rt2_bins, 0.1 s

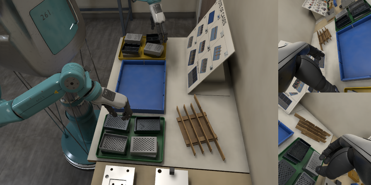R 451 -237 191, 0 0 -100, 98 18 0, 16, tips 15 31 124, 21 62 125, 4 63 125. L 450 243 191, 0 0 -100, -64 76 0, 96, tips 15 12 123, 21 -106 124, 4 -106 125. Base. Camera 710 -611 826, -27 59 -76, 94 33 -8

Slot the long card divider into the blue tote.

0 128 128 128 128 128 128 212 128 128 128 128 128 128 128 128 128 128 128 128 128 128 128 0 128 128 128 128 128 128 128 128 128 122 120 138
